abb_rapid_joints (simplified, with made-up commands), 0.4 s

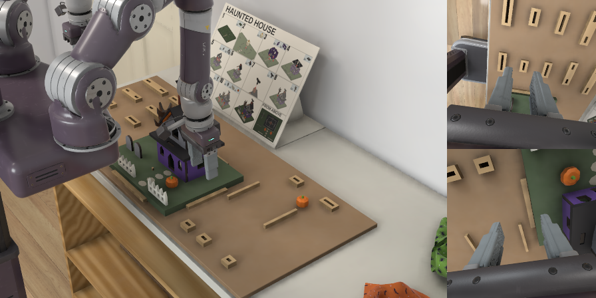R joints -10 47 15 122 -4 -8 16, 368 -131 128, 9 2 -100, 3 100 3, 55. L joints 36 40 0 125 0 15 -125, 333 384 213, 0 0 -100, 100 1 0, 28. Torso joints 848. Base. Camera -433 -1339 1107, 49 69 -54, 81 -59 -2
T_ROB_R: MoveAbsJ [-10.3,47.1,14.7,121.5,-3.5,-8.5,15.6], v10, fine, tool0;
T_ROB_R: g_MoveTo 55.3;
T_ROB_L: MoveAbsJ [35.6,40.2,0.3,124.9,-0.3,14.7,-124.8], v10, fine, tool0;
T_ROB_L: g_MoveTo 27.9;
Set_torso [847.8];
Set_base [0.0,0.0,0.0];

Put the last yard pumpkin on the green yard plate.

T_ROB_R: MoveAbsJ [1.6,58.1,8.5,102.6,-0.1,6.4,5.5], v300, fine, tool0;
T_ROB_L: MoveAbsJ [35.7,40.1,0.3,125.0,-0.5,14.6,-124.7], v10, fine, tool0;
